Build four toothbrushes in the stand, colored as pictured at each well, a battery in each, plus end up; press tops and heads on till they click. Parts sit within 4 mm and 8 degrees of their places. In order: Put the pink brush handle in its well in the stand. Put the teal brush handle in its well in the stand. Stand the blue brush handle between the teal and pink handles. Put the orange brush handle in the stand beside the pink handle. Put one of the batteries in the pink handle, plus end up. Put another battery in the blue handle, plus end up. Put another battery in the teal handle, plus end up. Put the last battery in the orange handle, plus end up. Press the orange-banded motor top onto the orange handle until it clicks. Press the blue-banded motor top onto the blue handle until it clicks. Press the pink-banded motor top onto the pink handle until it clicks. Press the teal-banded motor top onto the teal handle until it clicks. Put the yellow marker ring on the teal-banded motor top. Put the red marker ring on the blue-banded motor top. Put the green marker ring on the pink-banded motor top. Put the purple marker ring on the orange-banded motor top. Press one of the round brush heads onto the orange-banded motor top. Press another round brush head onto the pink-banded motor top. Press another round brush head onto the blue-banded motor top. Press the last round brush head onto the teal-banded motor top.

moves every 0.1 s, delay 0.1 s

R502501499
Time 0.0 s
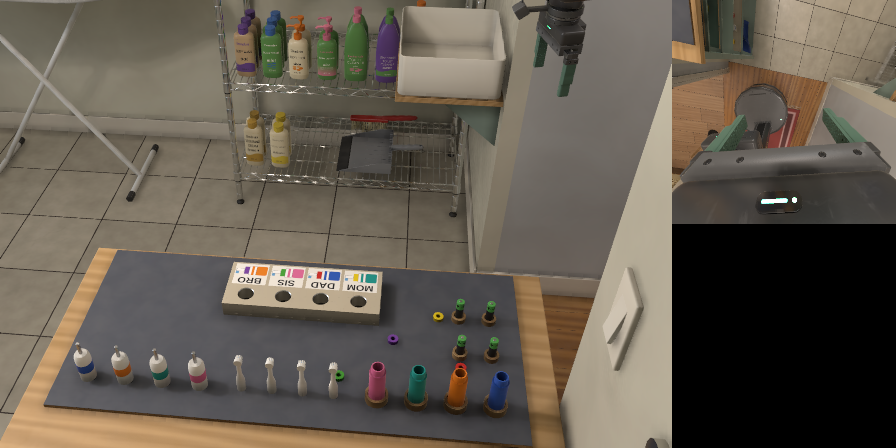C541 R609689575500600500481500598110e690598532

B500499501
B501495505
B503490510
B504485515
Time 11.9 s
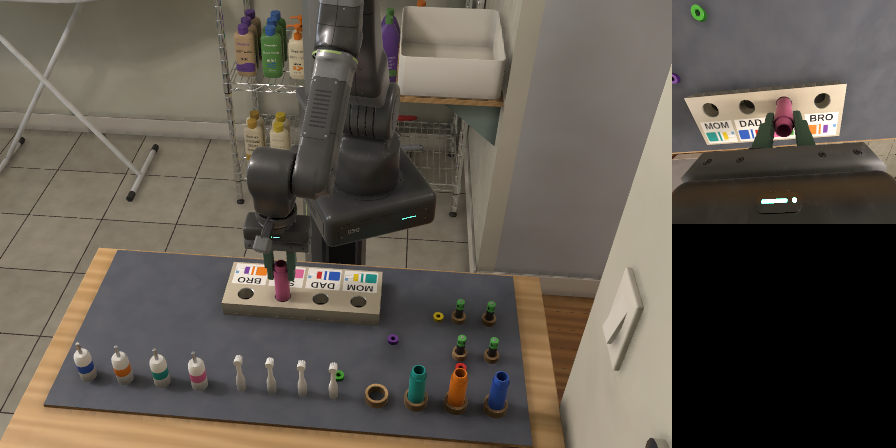C541 R476736482501600500401501510026e506606531

R500511501
R500508501
R501504501
hold
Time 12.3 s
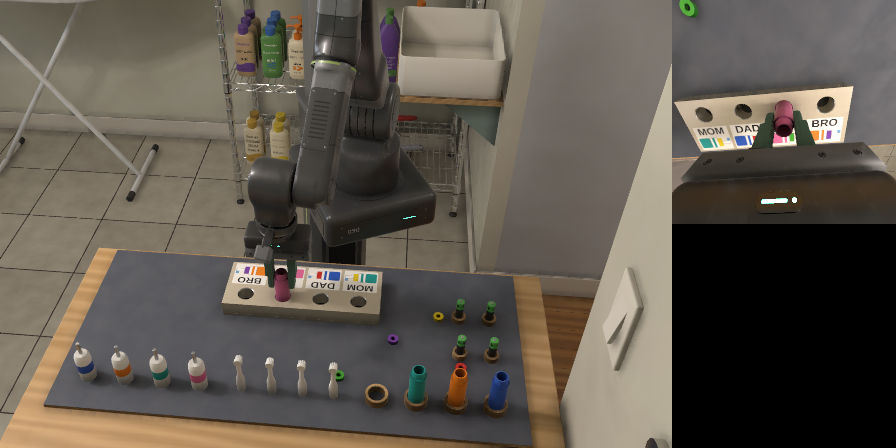C541 R476741482501600500401501510026e504608527

hold
hold
R500500501500500500522
R500501501
hold
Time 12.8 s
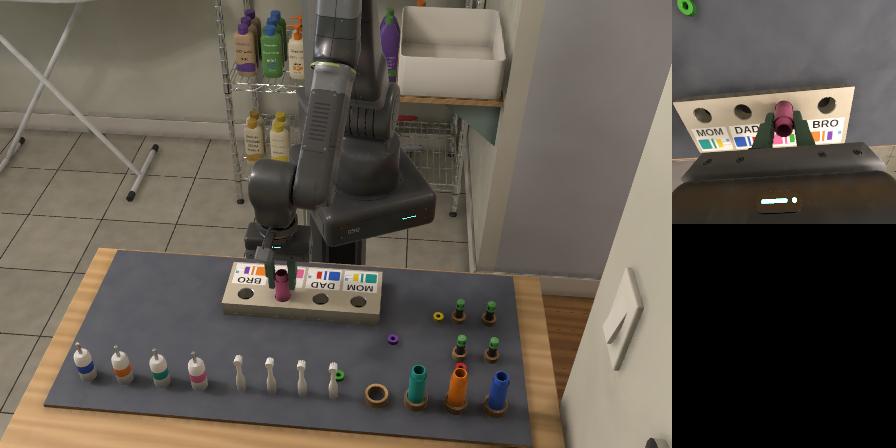C541 R476742482501600500401501510040e504608527

hold
hold
R501499499
R502497490
R505495479
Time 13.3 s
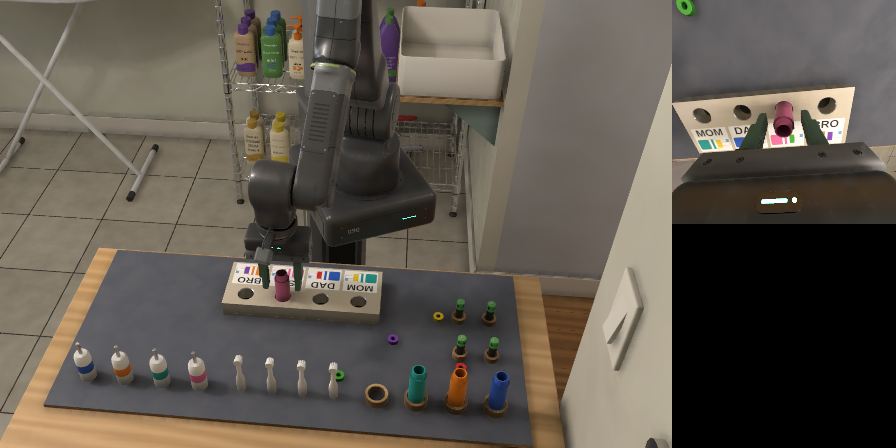C541 R476742481501600500401501510048e504608527

R517493468
R530492462
R539491462
R543491464
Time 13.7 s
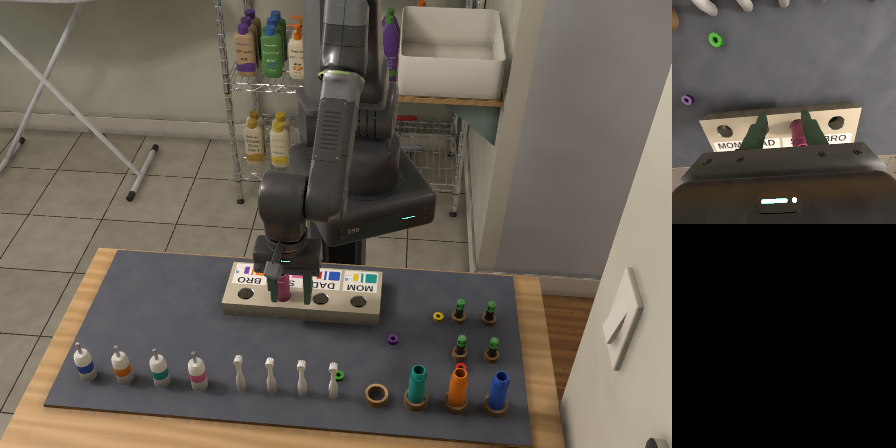C541 R482739469501600500401501510048e508610522

R545491465
R545492466
R545492466
R545491466
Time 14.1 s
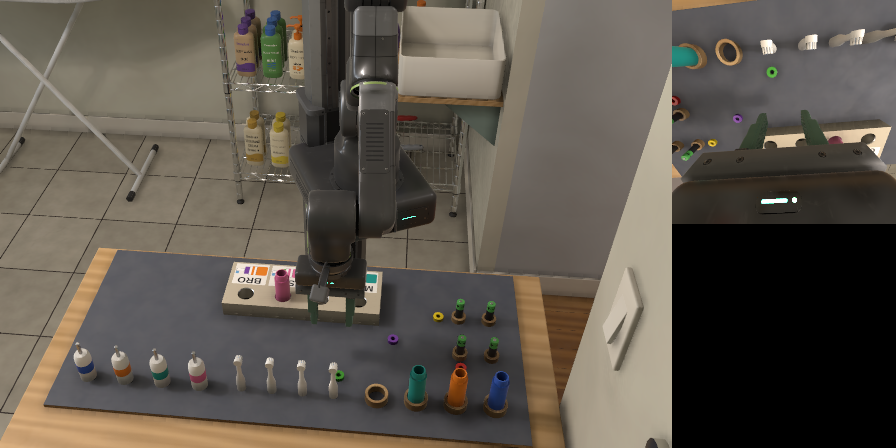C541 R503735452500600500401500510048e519613516

R545491466
R544492467
R541493468
R538494471
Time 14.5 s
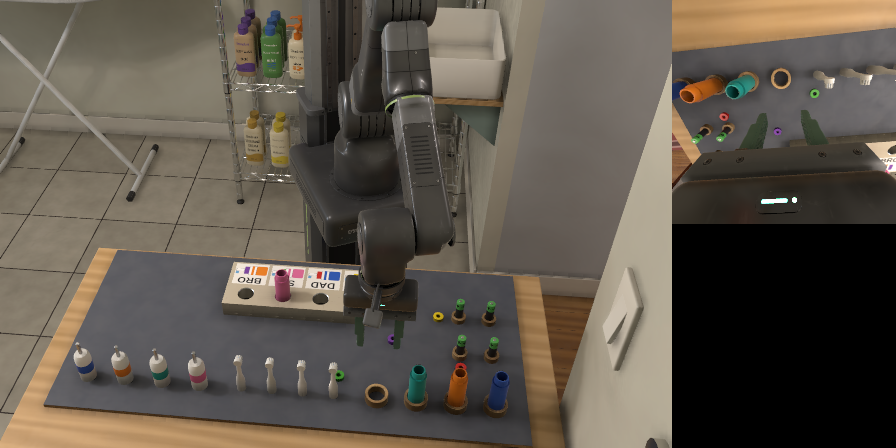C541 R520733439500600500401500510048e526617511

R528497478
R518500487
R508501495
R503500499
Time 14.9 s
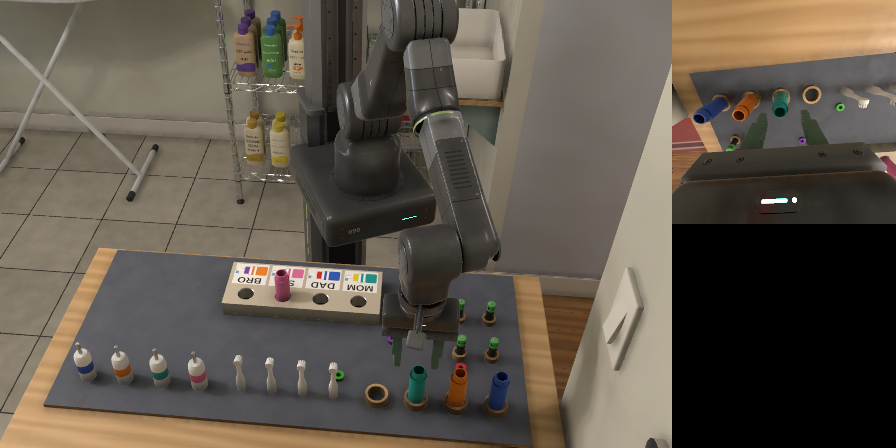C541 R532732429500600501401500510048e532622506

hold
hold
R499516501
R500530501
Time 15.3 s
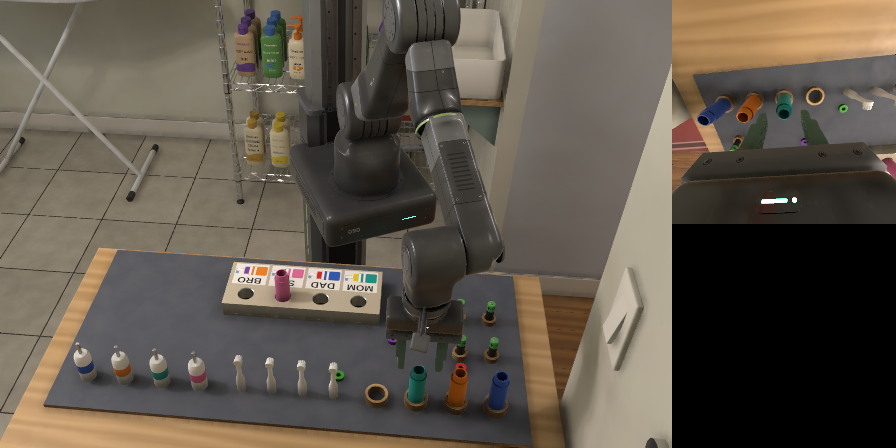C541 R533732428501600500401501510048e532622505

R500530501
R500519501
R500509502
R500502501
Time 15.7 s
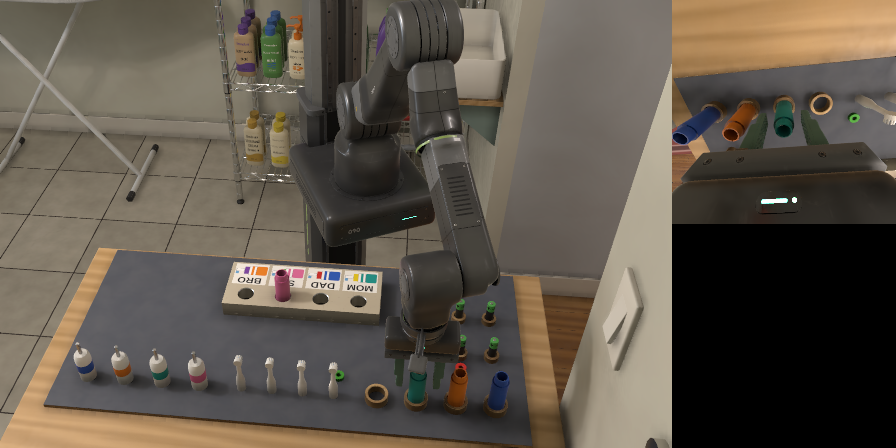C541 R533743428501600500401501510048e533626501

hold
hold
R500499501500500500460
R500499501500500500460
R500499501500500500460
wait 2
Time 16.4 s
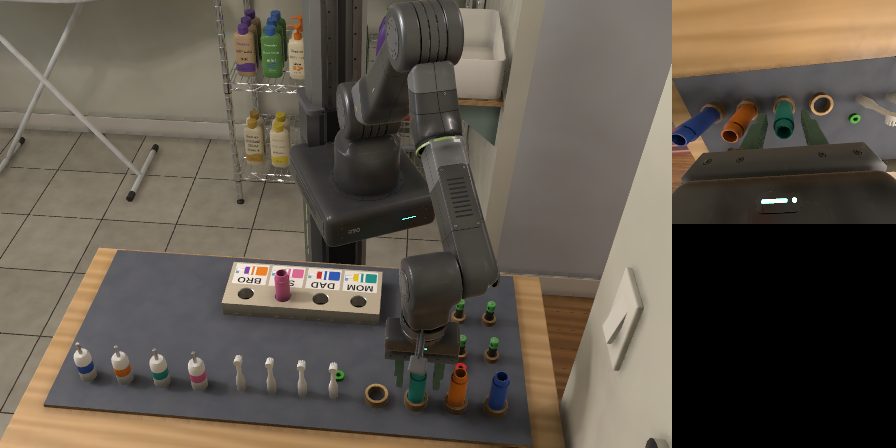C541 R533743428501600500401501510048e533627500

R500499501500500500473
R500497501
R500488501
R499476502
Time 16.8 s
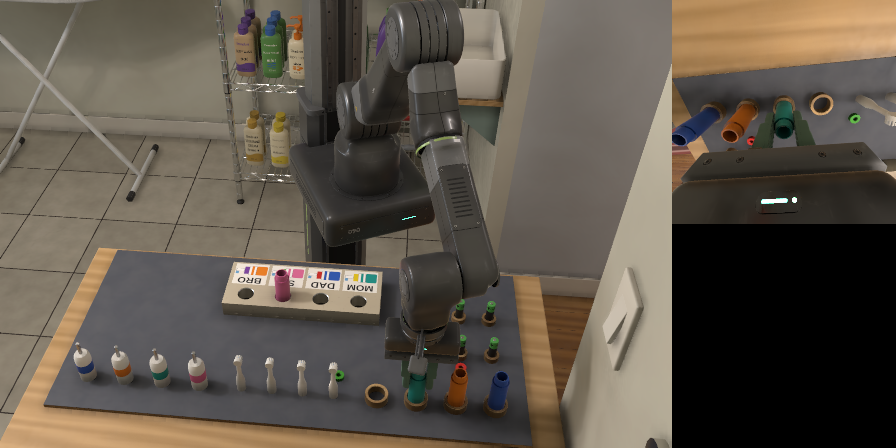C541 R533743428501600500401501510026e533626501

R497468507
R494468514
R488476529
R481486543
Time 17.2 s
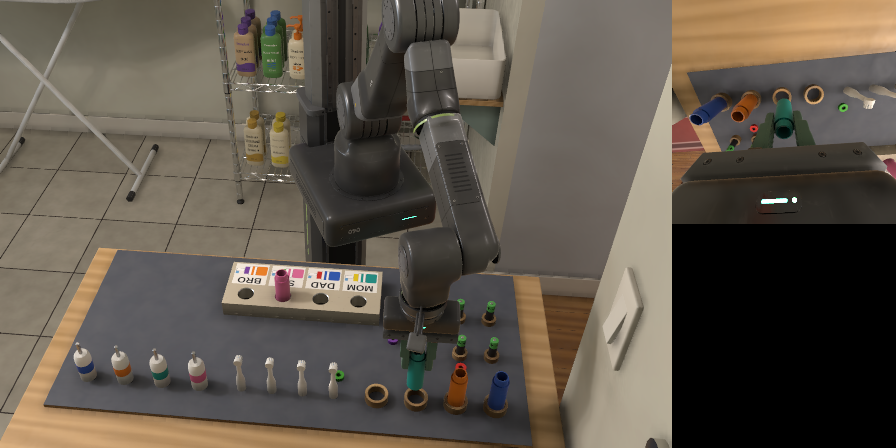C541 R531731432501600500401501510026e530618510

R477495552
R476499554
R476502554500500501500
R476503553
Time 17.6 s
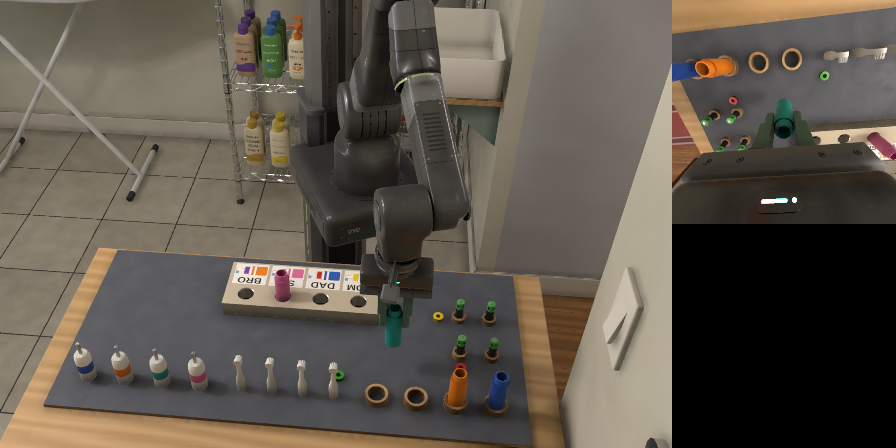C541 R521729453501600500401501510026e525608525

R477504551
R479504547
R485504536
R490504523
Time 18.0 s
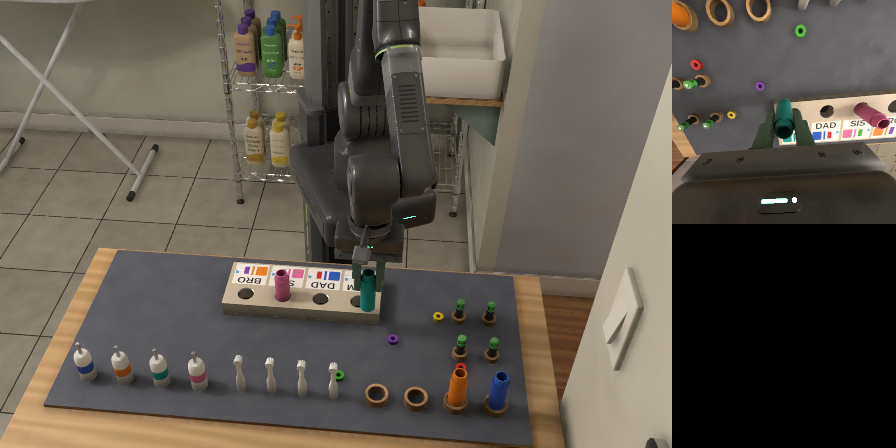C541 R512731474500600500401500510026e521603536

R496503511
hold
hold
hold
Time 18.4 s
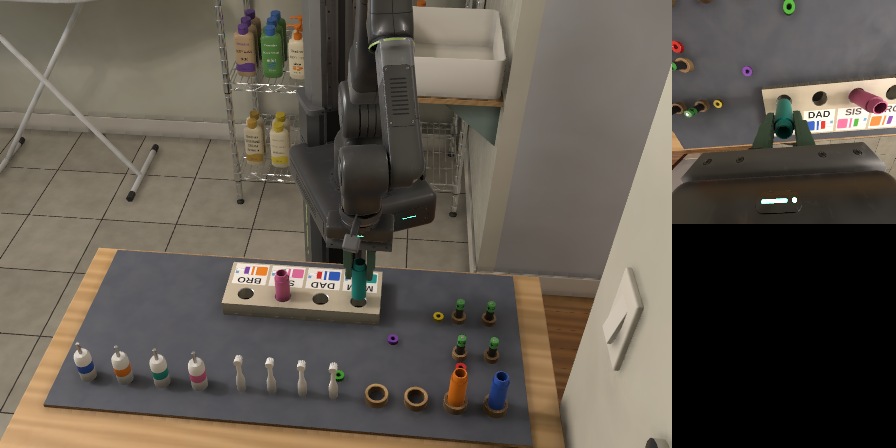C541 R510732478500600500401500510026e521603537

hold
R500504500
R500509500
R500516500
R500521501
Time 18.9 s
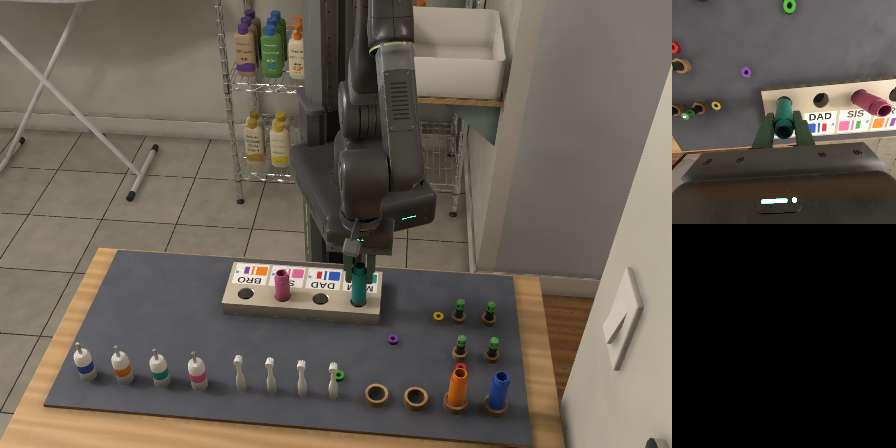C541 R510735478500600500401500510026e521603535

R500518501
R500511501
R500504501
hold
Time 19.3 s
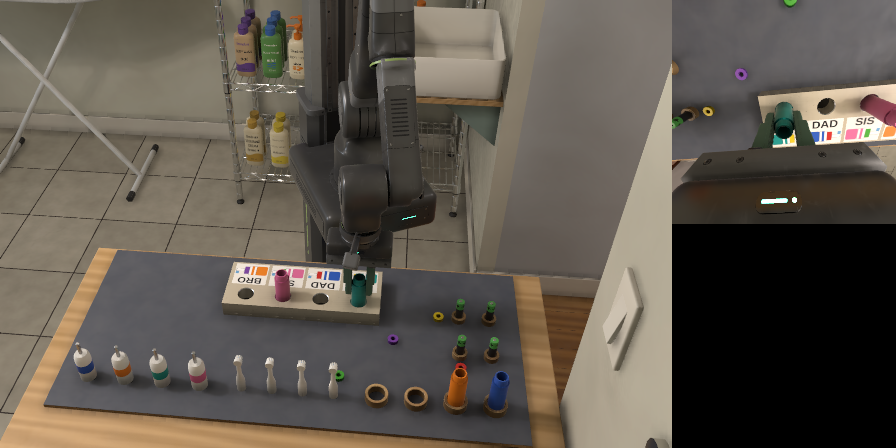C541 R510741478500600500401500510026e522606529

hold
R500500501500500500522
R500501500
hold
hold
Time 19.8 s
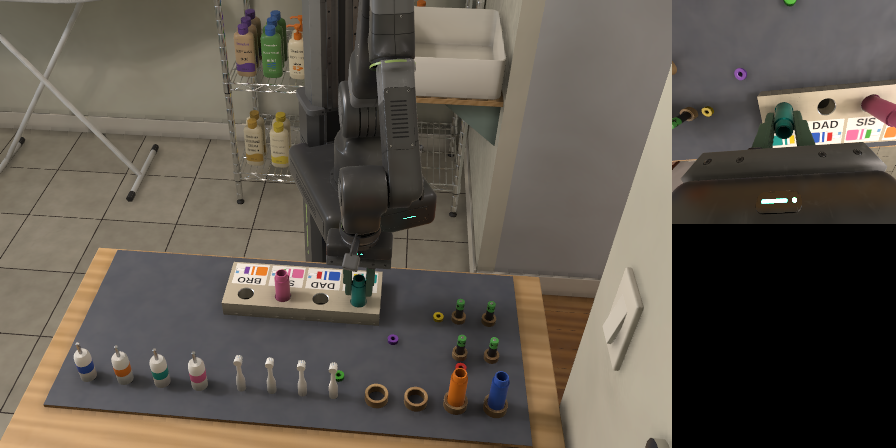C541 R510742478500600500401500510026e522606528

hold
R501499500
R502498491
R506495480
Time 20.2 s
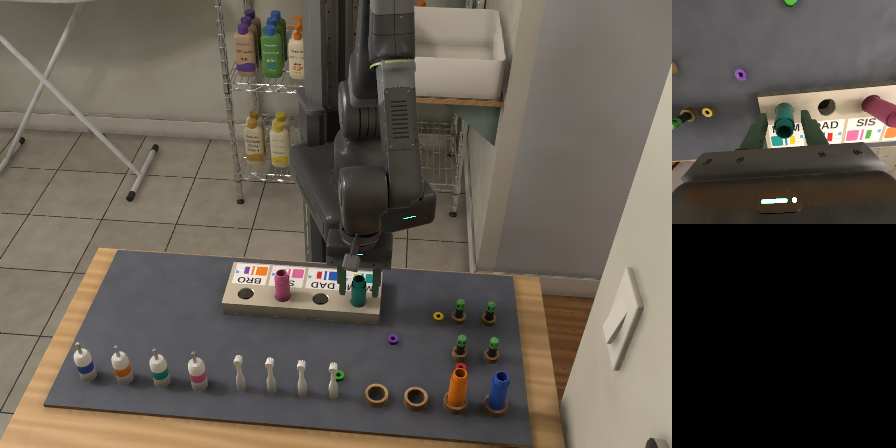C541 R511741476500600500401500510048e522607527

R516493469
R528491462
R536491462
R540491464
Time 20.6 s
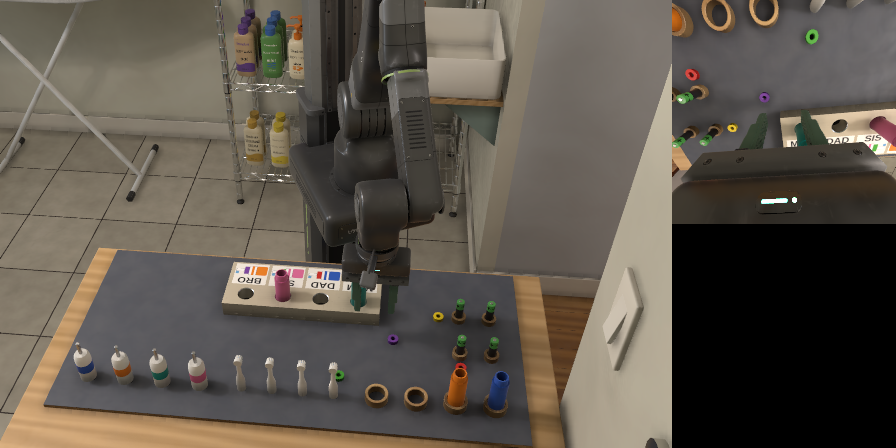C541 R521738461500600500401500510048e527610522

R542492466
R543492466
R543492466
R542492466
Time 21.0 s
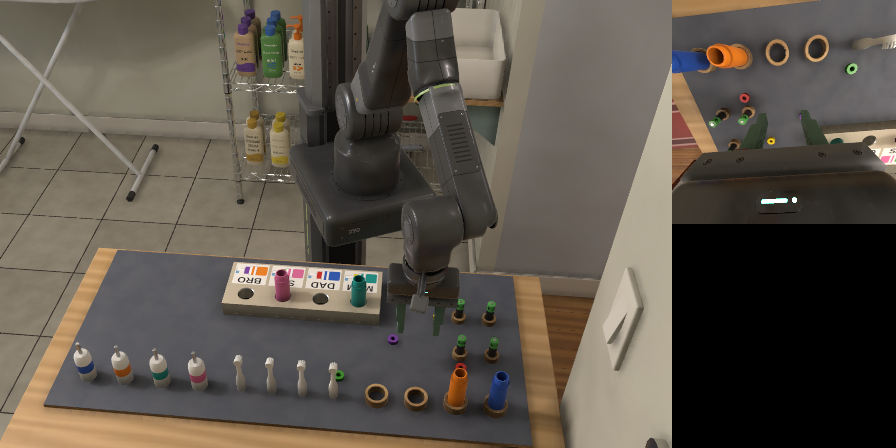C541 R537735448500600500401500510048e533614517

R542492467
R542492467
R540493468
R536494471
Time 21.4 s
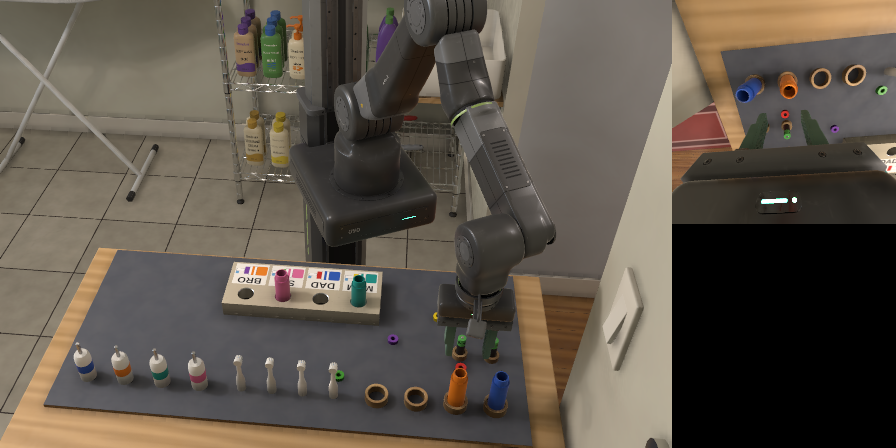C541 R555732433500600500401500510048e542621510

R526497479
R517500487
R508501494
R502500499
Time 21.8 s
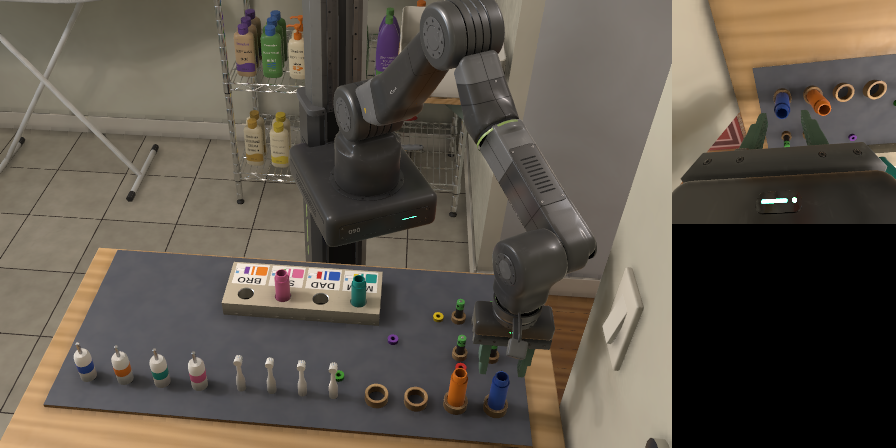C541 R565732425500600500401500510048e548627504

hold
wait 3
R499500501
hold
hold
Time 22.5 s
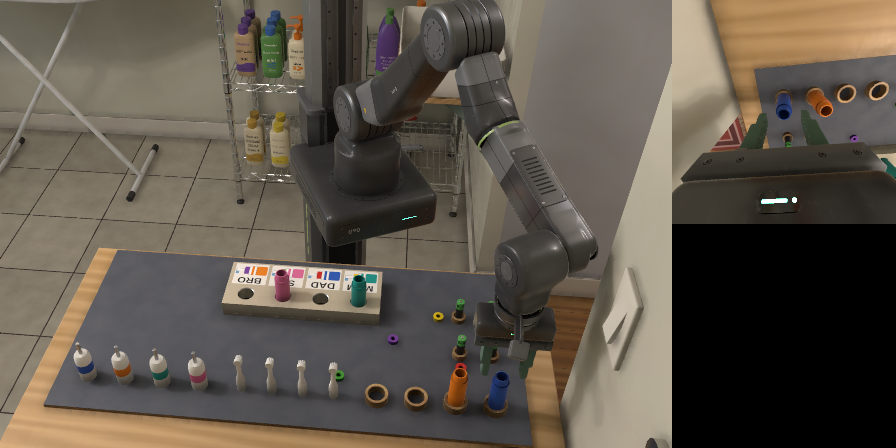C541 R565732425500600500401500510048e548628504

R499499501
hold
R499502501
R500515501
R500529501
R500528500
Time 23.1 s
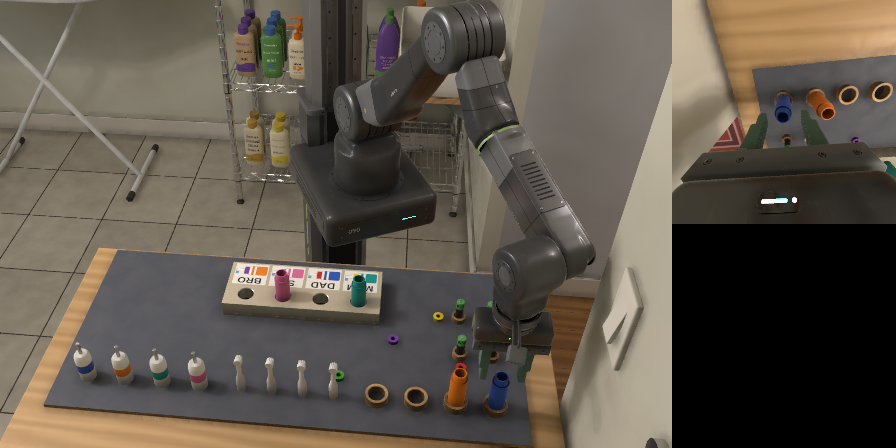C541 R565738425500600500401500510048e549630502

R499519501
R499508501
hold
hold
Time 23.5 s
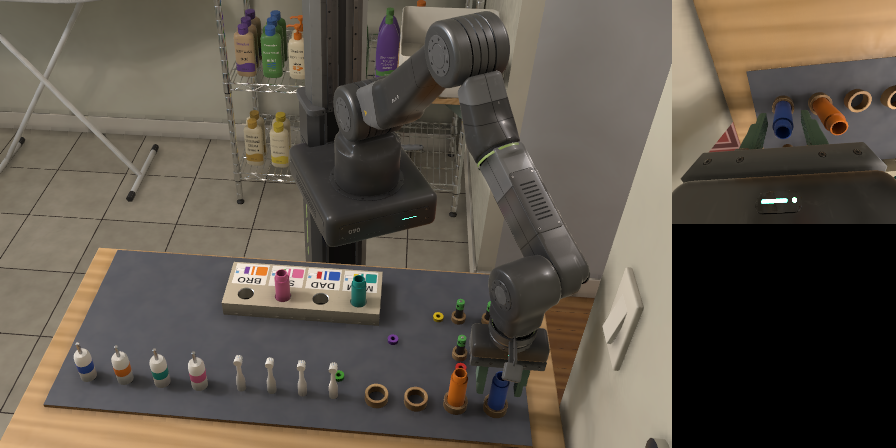C541 R565743425500600500401500510048e550632500

hold
R500499501500500500460
R500499501500500500460
R500500501500500500460
hold
R499499501500500500467
R499499501
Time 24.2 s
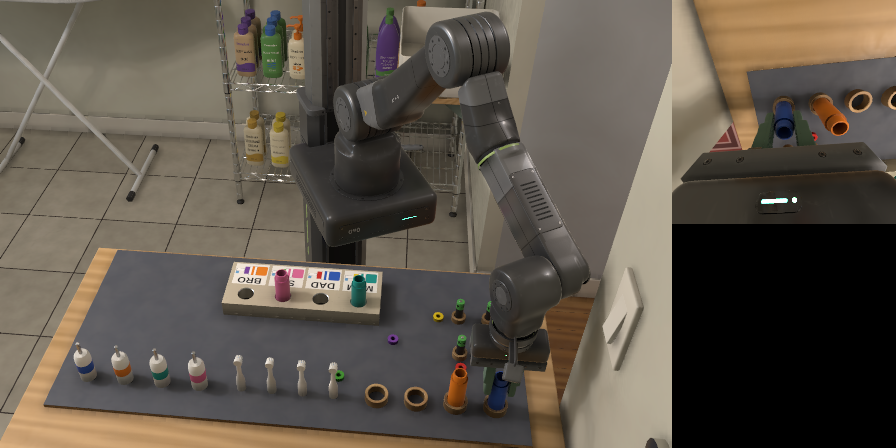C541 R565744425500600500401500510026e550633500

R499493501
R500482501
R498473503
R493472506
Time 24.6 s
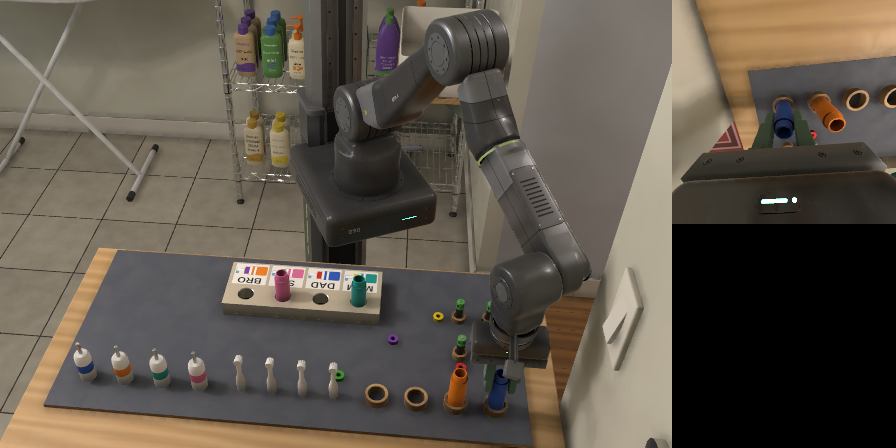C541 R565740425500600500401500510026e549631501

R483478513
R469486523
R459493532
R455497535
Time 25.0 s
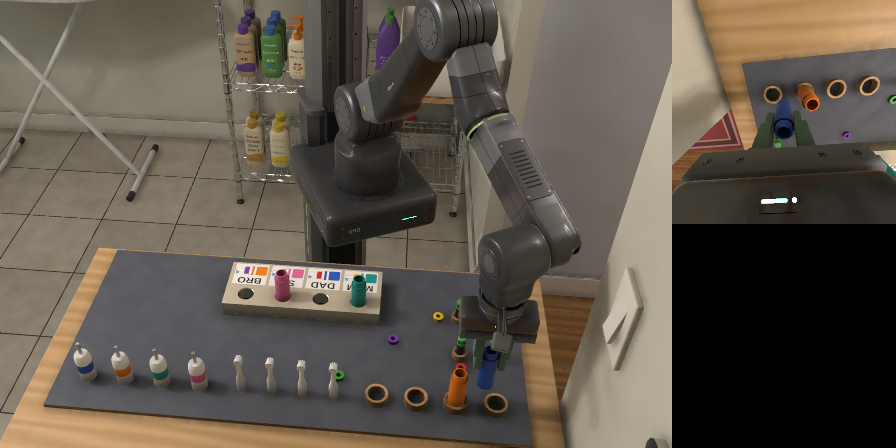C541 R558732430500600500401500510026e544623507

R454498536
R453499536
R454499536
R454499536
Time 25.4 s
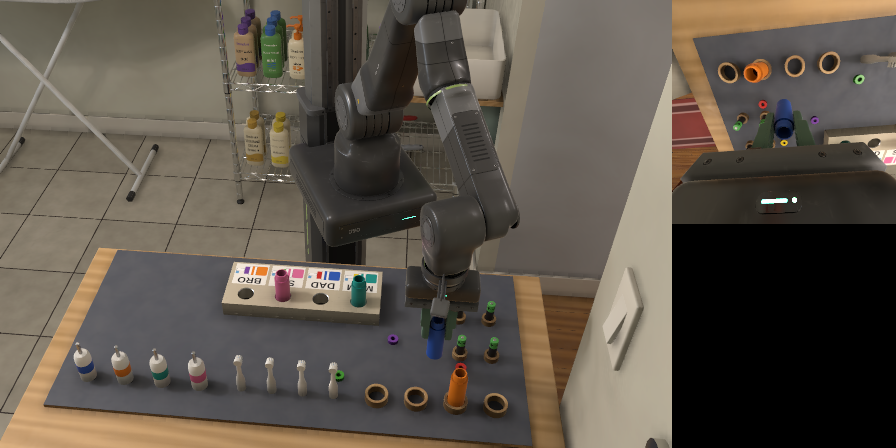C541 R536731447500600500401500510026e532612519

R454499536
R454499536
R454499536
R454499536
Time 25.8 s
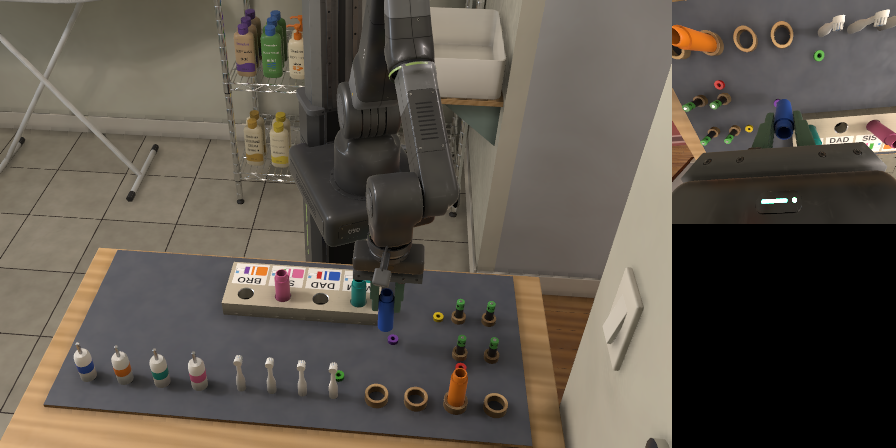C541 R519731460500600500401500510026e525608526

R455499535
R457500533
R465502527
R476503519
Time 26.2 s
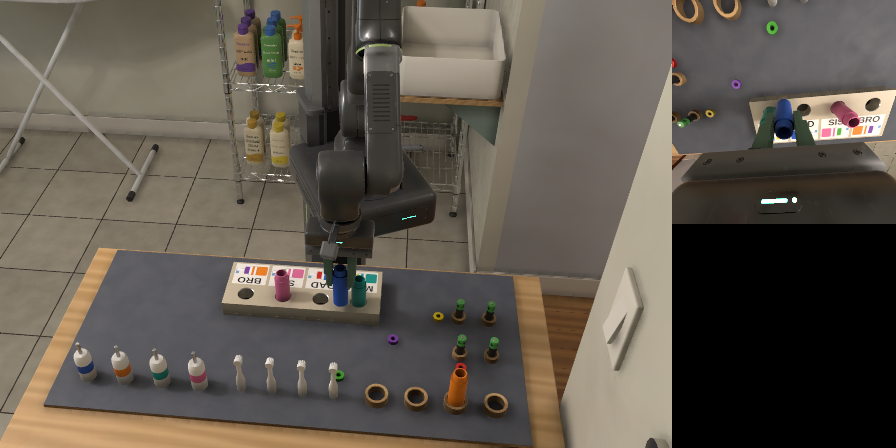C541 R500731474501600500401500510026e517604534

R487503511
R495501505
hold
hold
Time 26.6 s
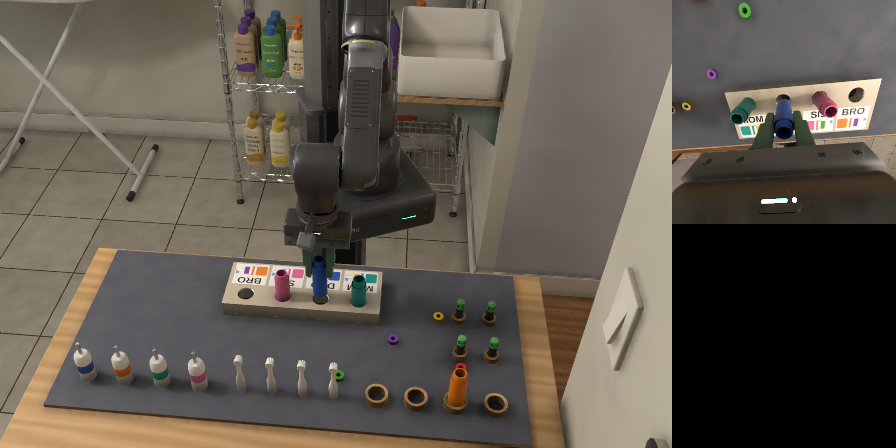C541 R493732480500600500401500510026e514603536

hold
hold
hold
R501500500
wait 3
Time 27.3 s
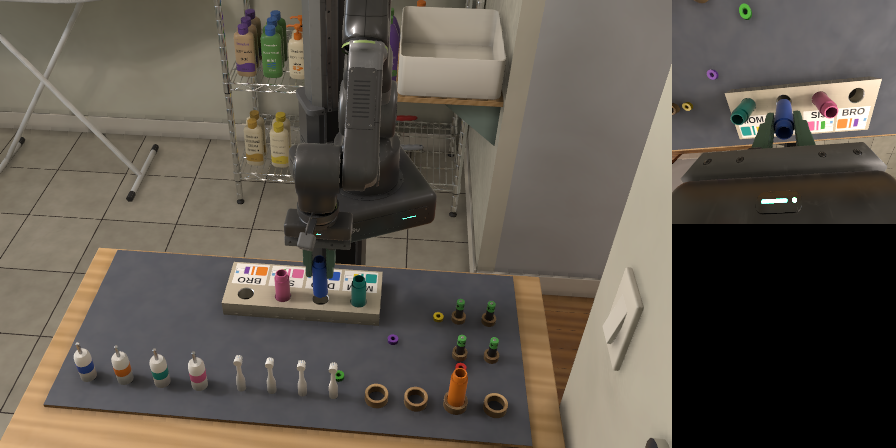C541 R493732480500600500401500510026e514603536

R500504500
R500508500
R500511500
R501512500
R501512501
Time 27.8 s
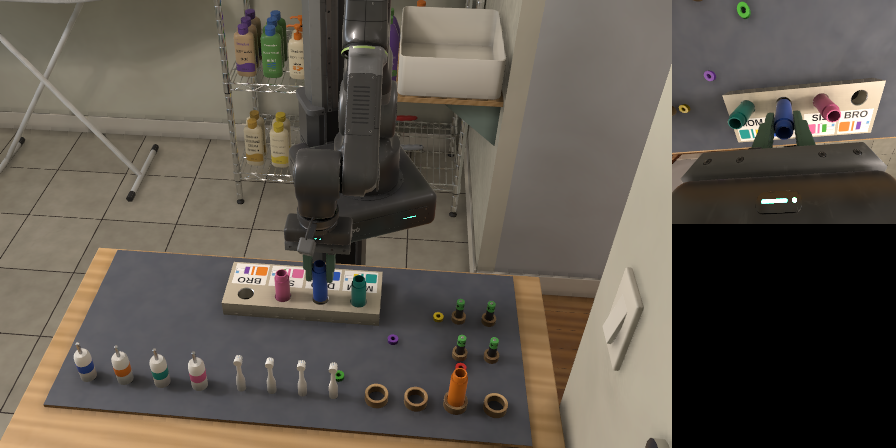C541 R493736479500600500401500510026e514605532

R500512501
R500510501
R500508501
hold
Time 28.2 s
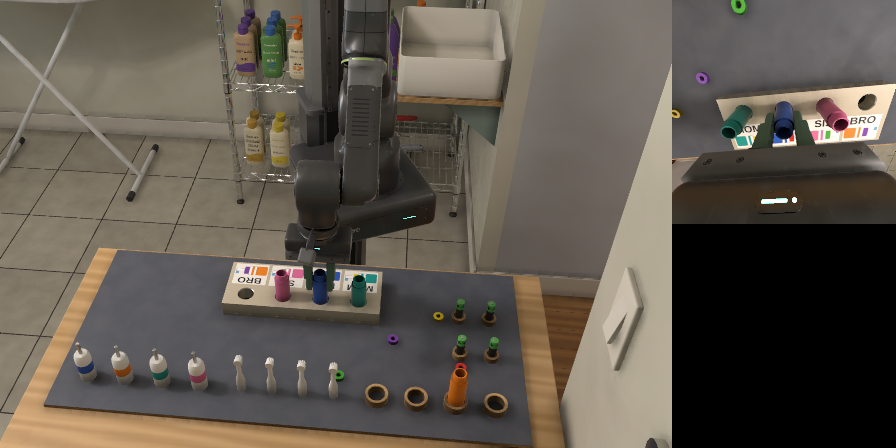C541 R493741479500600500401500510026e513607528

R501501501
hold
hold
R500500501500500500522
R500501501
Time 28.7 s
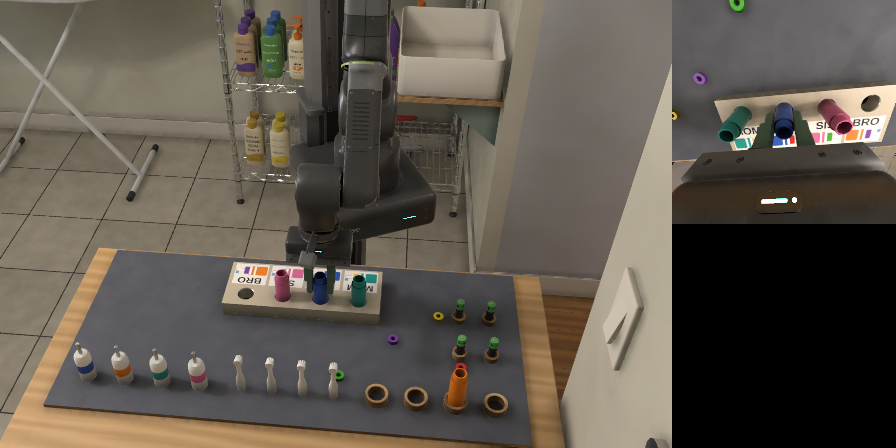C541 R493742479500600500401500510026e513607527

hold
hold
hold
R501499499
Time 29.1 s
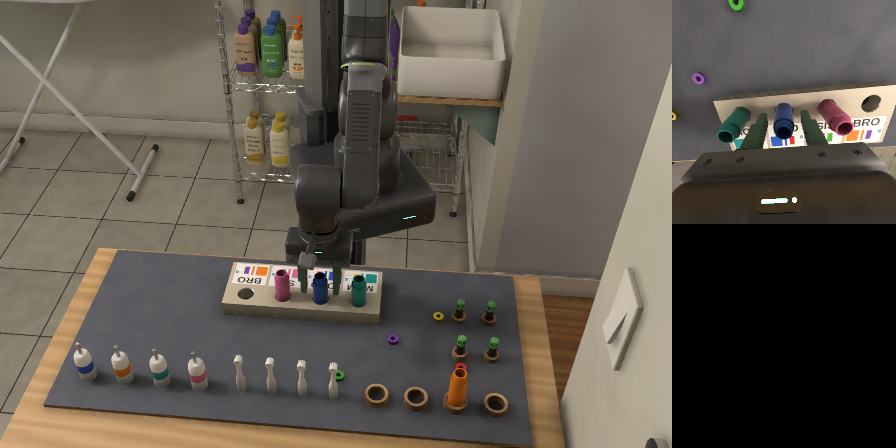C541 R493742479500600500401500510048e513607527

R502497490
R506495480
R517493469
R529492462
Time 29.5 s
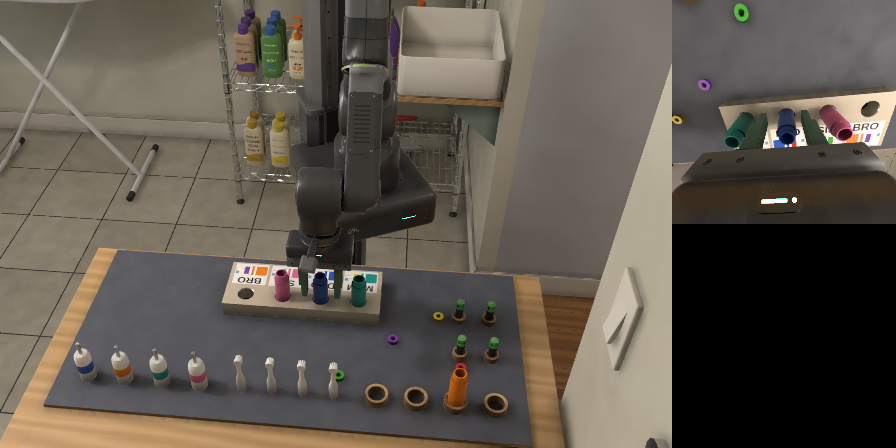C541 R494741475500600500401500511048e514608525

R538491461
R542491464
R543491466
R543492466
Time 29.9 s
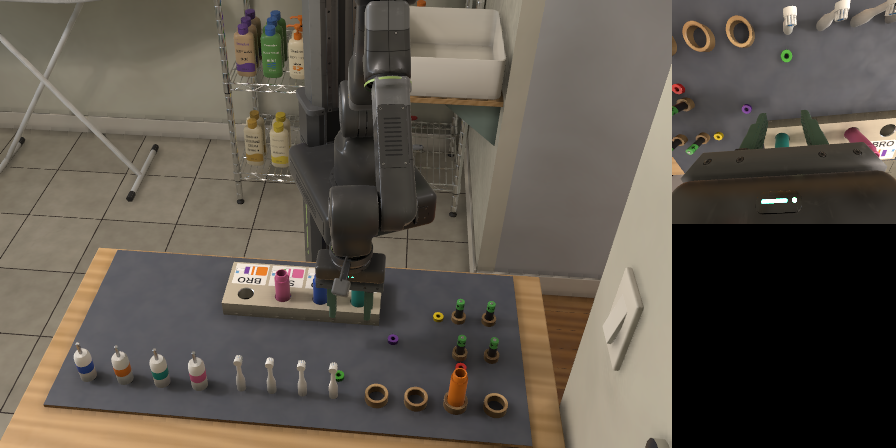C541 R511737457500600501401500510048e523612518

R543492466
R543492467
R543491467
R543492467
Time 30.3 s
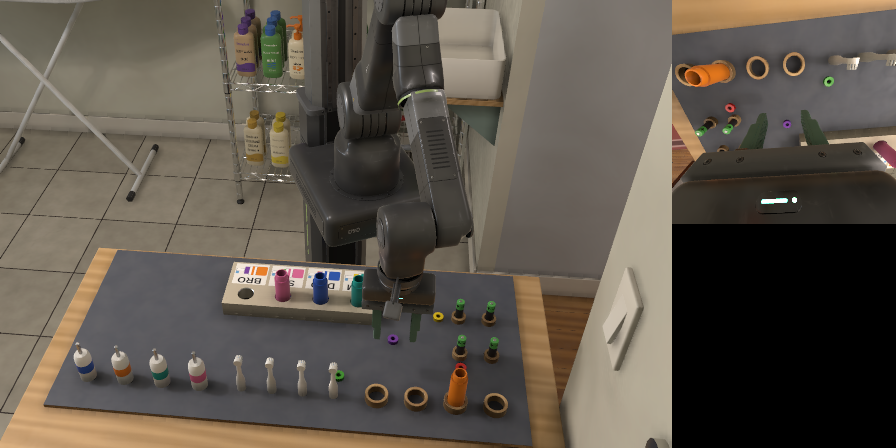C541 R527734444500600501401499510048e529615514

R541493468
R537494471
R528497479
R518500487
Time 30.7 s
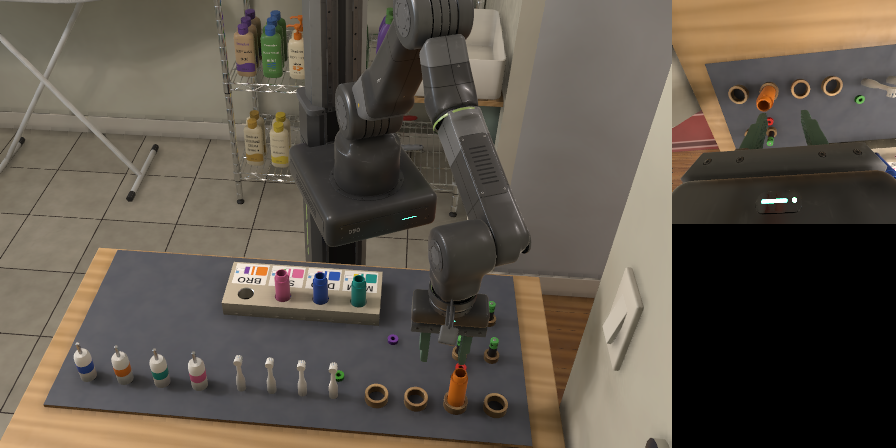C541 R544732430500600501401499510048e538622507

R508501494
hold
hold
hold
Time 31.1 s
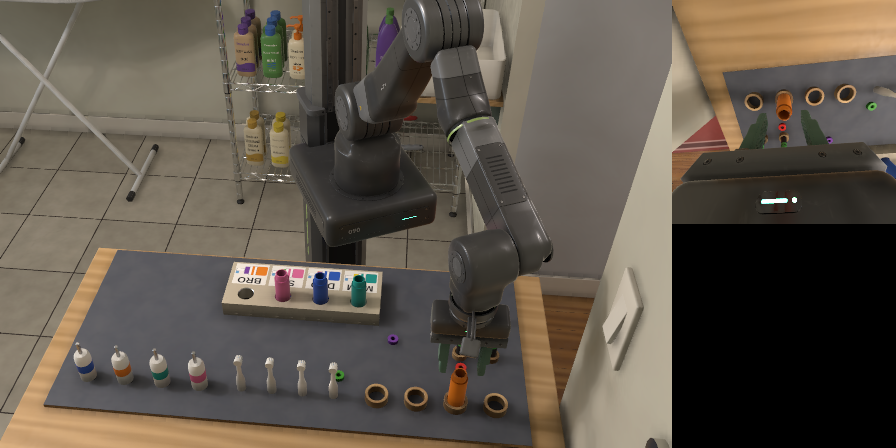C541 R549732426500600500401500510048e540625505

hold
hold
hold
R499499502
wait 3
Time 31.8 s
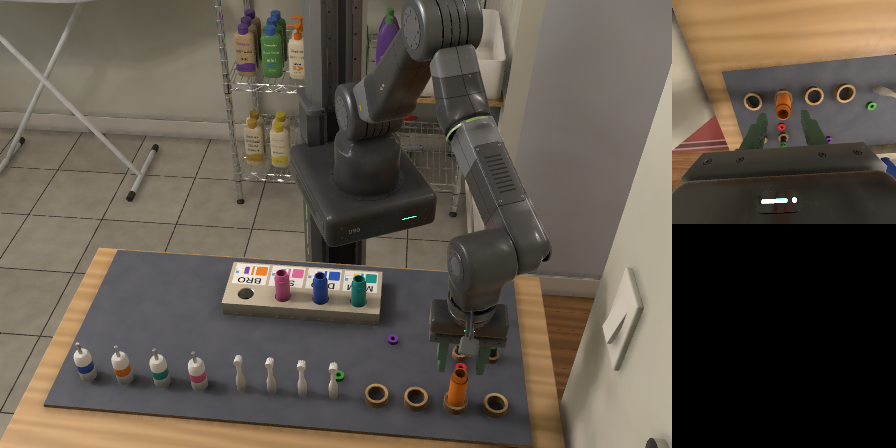C541 R549732427500600500401500510048e540624505

R500515501
R500530501
R500531501
R500519501
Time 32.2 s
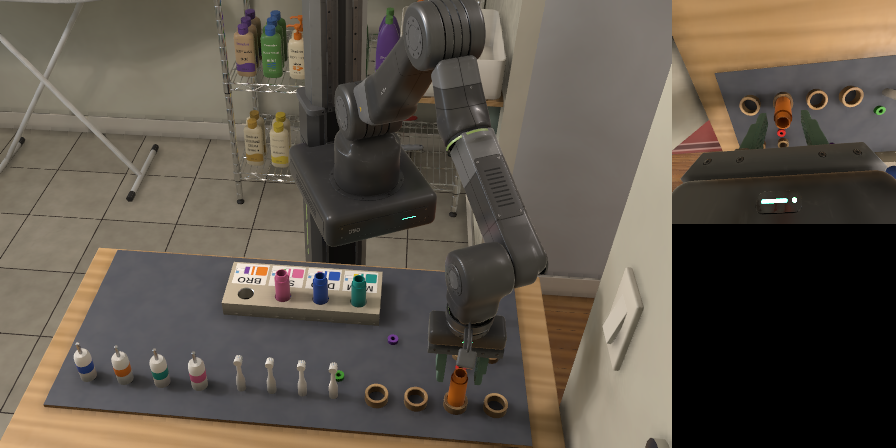C541 R549741426500600501401500510048e541628501

R500508502
hold
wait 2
R500499500500500500460
R500499500500500500460
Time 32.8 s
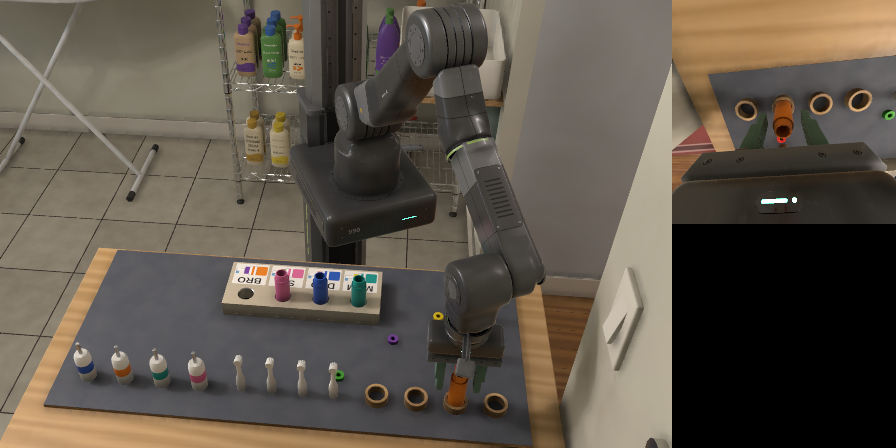C541 R549743427500600500401500510048e542629500

R499500501500500500460
hold
R500499501499500500469
R500499501
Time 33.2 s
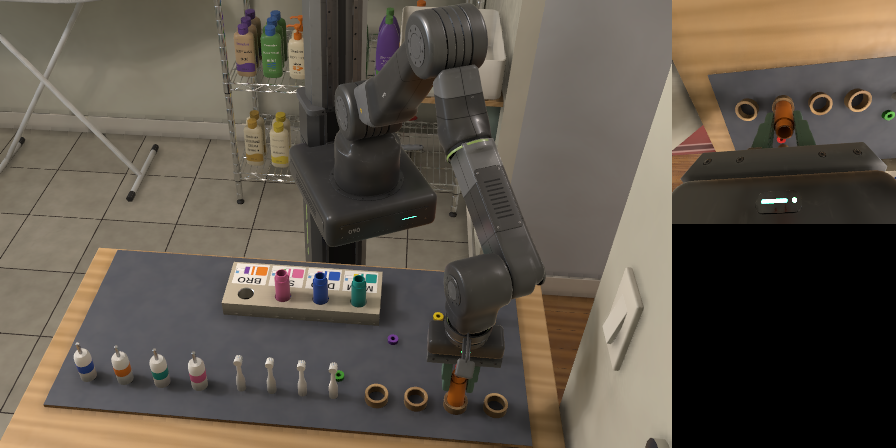C541 R549744427500600500401500510026e542629500

R500493501
R500482501
R497473502
R492471506
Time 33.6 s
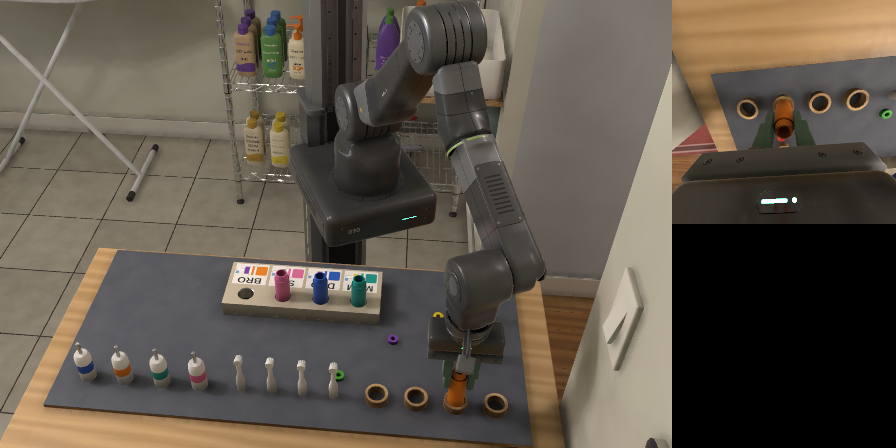C541 R549740427500600500401500510026e541627502

R481475512
R467481521
R457486528
R452488531
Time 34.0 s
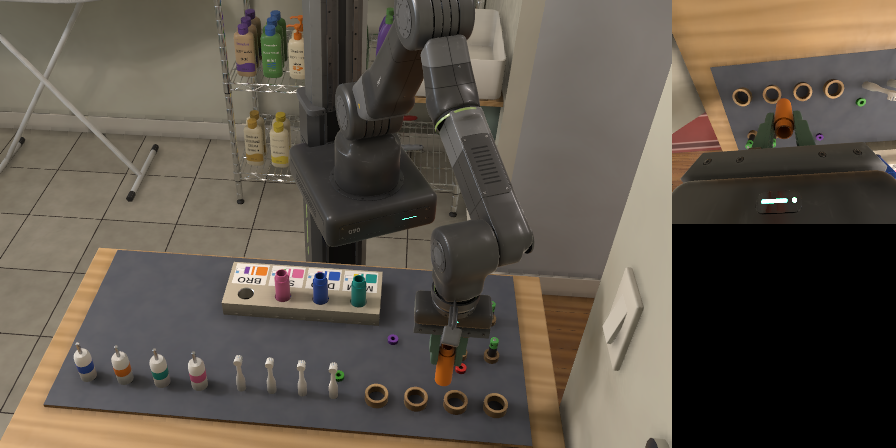C541 R539730433500600499401500510026e533618511

R451490532
R451490531
R452491531
R452491531
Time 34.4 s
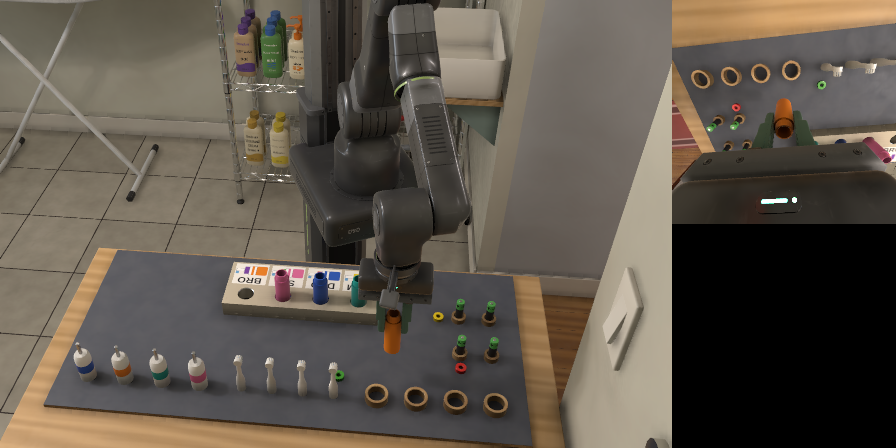C541 R521726444500600499401500510026e526612519

R452491532
R451490532
R451490531
R451490531
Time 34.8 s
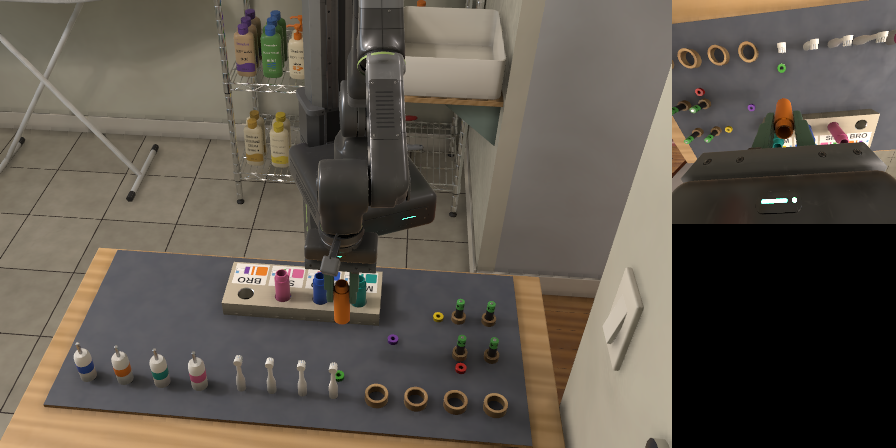C541 R500722457500600499401500510026e517606528

R452491531
R452492532
R452496531
R452502531
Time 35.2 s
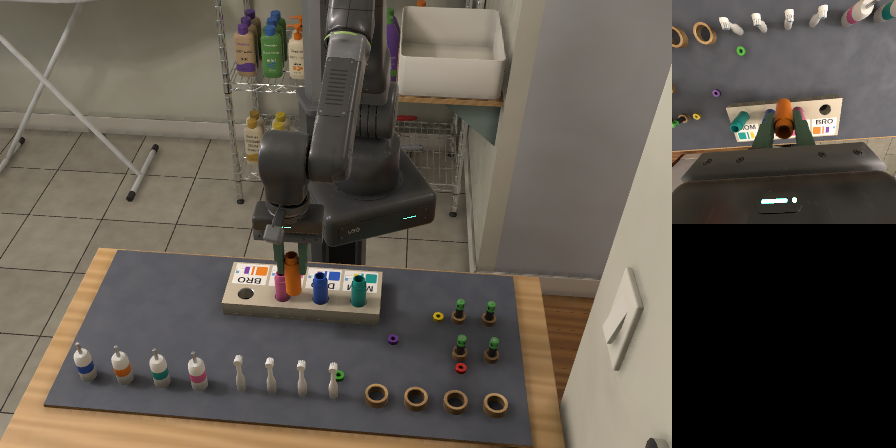C541 R477718472500600499401501510026e508603538

R457513528
R465526522
R477531514
R489527507
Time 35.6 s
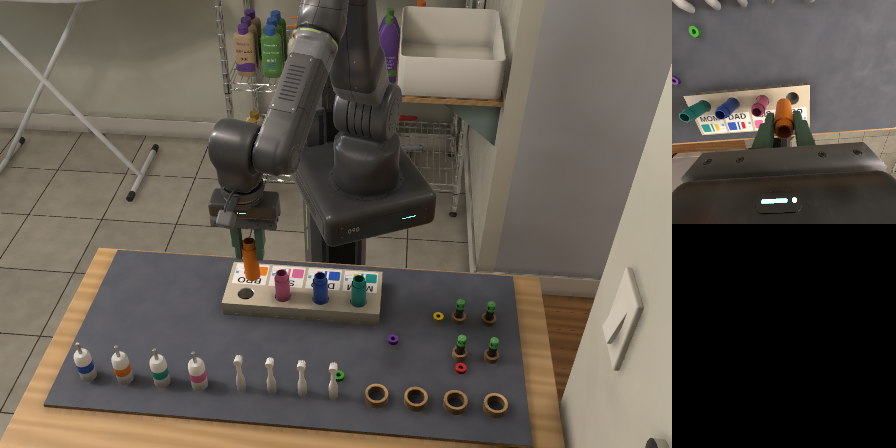C541 R461724482500600499401501510026e502604537

R498517503
hold
hold
hold
